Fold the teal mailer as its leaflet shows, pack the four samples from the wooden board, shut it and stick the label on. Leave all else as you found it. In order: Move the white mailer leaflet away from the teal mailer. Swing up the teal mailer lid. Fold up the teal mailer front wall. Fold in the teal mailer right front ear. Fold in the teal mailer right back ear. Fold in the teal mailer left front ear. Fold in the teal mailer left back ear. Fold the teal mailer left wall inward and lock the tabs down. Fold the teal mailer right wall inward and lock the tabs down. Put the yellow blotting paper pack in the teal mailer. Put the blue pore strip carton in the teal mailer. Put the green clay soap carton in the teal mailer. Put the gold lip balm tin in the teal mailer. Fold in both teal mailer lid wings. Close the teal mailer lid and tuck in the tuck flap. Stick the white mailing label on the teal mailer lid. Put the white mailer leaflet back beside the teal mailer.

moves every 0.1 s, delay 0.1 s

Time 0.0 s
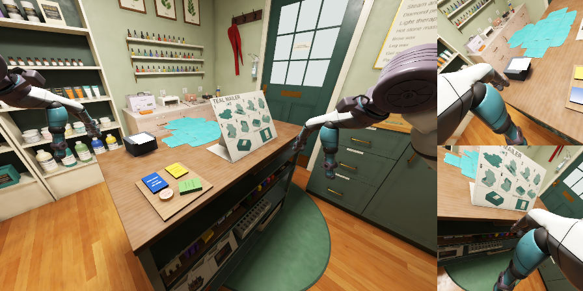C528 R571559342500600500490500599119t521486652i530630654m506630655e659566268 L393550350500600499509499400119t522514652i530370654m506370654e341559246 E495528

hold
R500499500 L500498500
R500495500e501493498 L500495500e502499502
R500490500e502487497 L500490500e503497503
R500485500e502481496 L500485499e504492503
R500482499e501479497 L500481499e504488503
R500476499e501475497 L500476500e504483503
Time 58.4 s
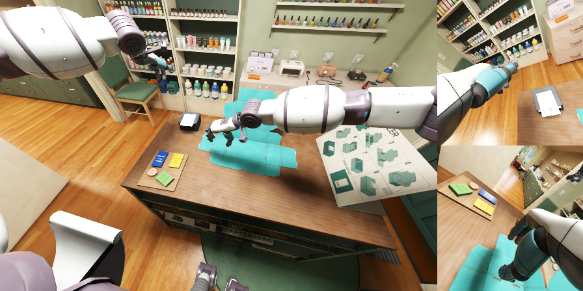C549 R501634375497599517407491536065t521515654i530601655m506600654e621539307 L434582412500600500515500401000t581379596i534369640m507373648e352528306 E514549

Lt492493497m499444485
Lt494496498i502478484m500467482
R500500500 Lt494497500i500494495m500487490
Lt497501503i500502502m500499499
Lt497509511i502512512m500539523
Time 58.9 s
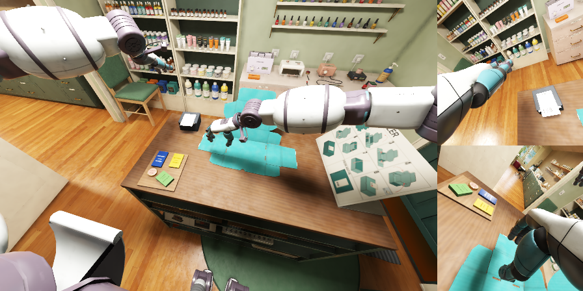C549 R502633375497599517407491536065t521515654i530601655m506600654e621539307 L434582412500600500515500401032t573373594i537326623m506315630e352528306 E514549

Lt492518518i503527521m501607514
Lt481524519i502531522m501628461
Lt475519514i501523514m501588427
Lt482513505i500513507
Lt491505501i500506503
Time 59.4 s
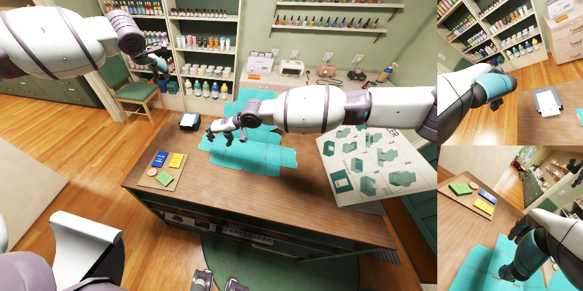C549 R502633375497599517407491536065t521515654i530601655m506600654e621539307 L434582412500600500515500401000t547399617i540361648m507450587e352528306 E514549

Lt498504500m500500493
Lt500503502
Rt512507501i500509500m500503501 Lt500503501
Rt547531495i502528496m500520503
Rt566559477i505559480m500554496
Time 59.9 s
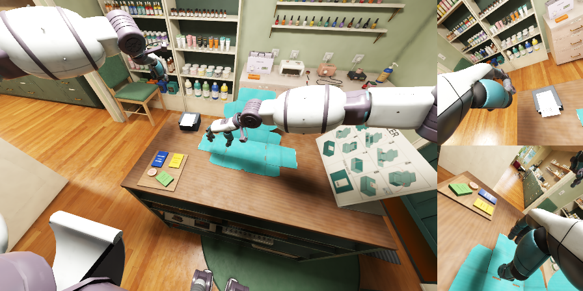C549 R502634375497599517407491536065t538523655i530612654m506606656e621539307 L434582412500600500515500401000t545404617i540364650m507450580e352528306 E514549

Rt554580455i507562469m500576477
Rt509584444i505540476
Rt486558458i503516487
Rt488523483i501507493m500512489
Rt494504499i501501499m500501499
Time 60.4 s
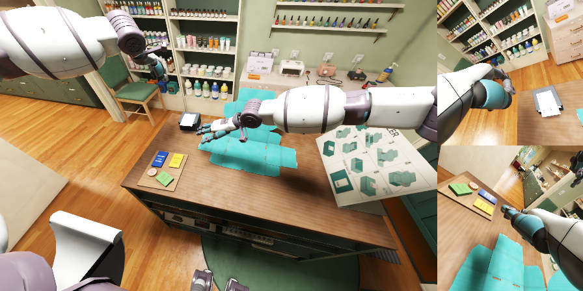C549 R502634375497599517407491536034t580623594i537673625m506683632e621539307 L434582412500600500515500401000t545404617i540364650m507450580e352528306 E514549

Rt496492511i502489510m500453523
Rt485485518i503480517m501387510
Rt474479519i503474519m502374455
Rt470481513i501474516m502418430
Rt479488504i500481510m501475446
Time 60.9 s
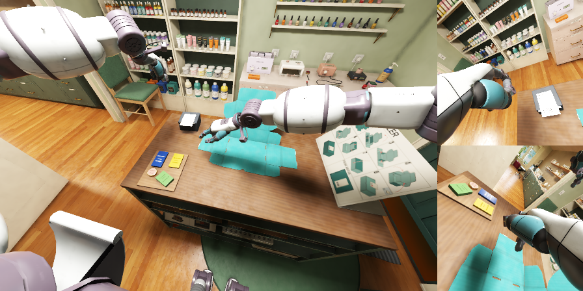C549 R502634375497599517407491536000t555603616i541647645m508551604e621539307 L434582412500600500515500401000t545404617i540364650m507450580e352528306 E514549

Rt489495501
Rt498497501m500500492
R501500499t500498501m500501494 L501501500500501500500
R512503489504500497500t500498500 L517506501502508501500
R526507476510501494500t500499500 L537513503504517502500
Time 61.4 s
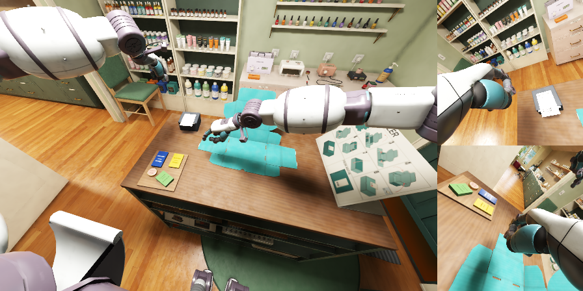C549 R503634373499598518407492536000t545596617i540636650m508550581e623539306 L436583412500600501511501401000t545404617i540364650m507450580e353529307 E514549

R537510465514501492500 L553519505506524504500
R543511461516502492500 L560520506507527504500e518501522
R545511460516502491500 L563521505507529504500e520500523
R543512460516502490500 L562522505508531504500e522502524
R542512460516501490500 L560524506508532504500e524505525
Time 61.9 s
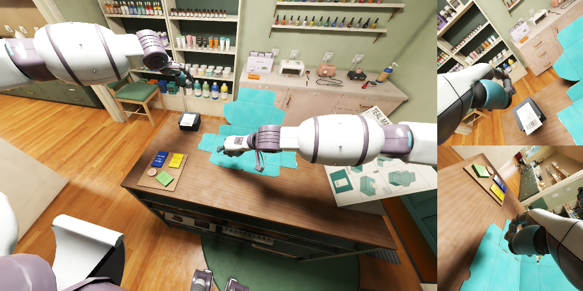C549 R524639356513589543407496537000t545596617i540636650m508550580e643553286 L464593415495599512465510407000t545404617i540364650m507450580e361529318 E514549

R541513460517501490500 L559523507508532504500e526505526
R543512461517502489500 L560522507508532503500e529504527
R544513460517502490500 L562523506507532503500e532504527
R540516464516502490500 L561522506507532504500e536503528
R531522471514501491500 L561521506508532504500e540501528
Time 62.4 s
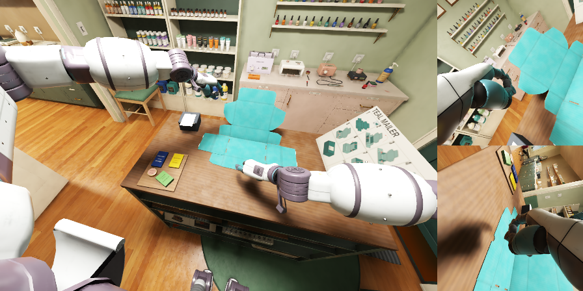C549 R546644338528570566408500539000t545596617i540636650m508550580e658567257 L494604419498597526421515441000t545404617i540364650m507450580e377531332 E514549

R514529484510501493500 L559524506508531503500e543503528
R498530503 L558523508507530503500
R488525512 L553524511506526503500
R490515509 L546531515505521502500
L534535519503515501500
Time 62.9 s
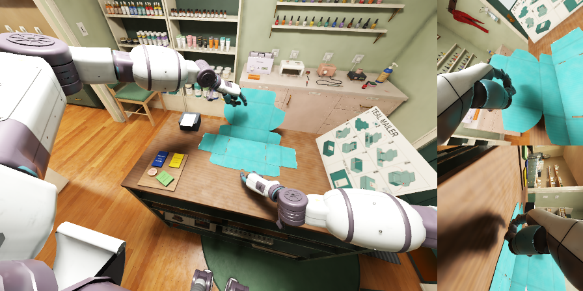C549 R547655337532562571408502540000t545596617i540636650m508550580e656578255 L522617423507593535402513486000t545404617i540364650m507450580e400537345 E514549

L521535524e531533513
L512534529
L509534534
L508535536501500500500
R500501501 L508537535
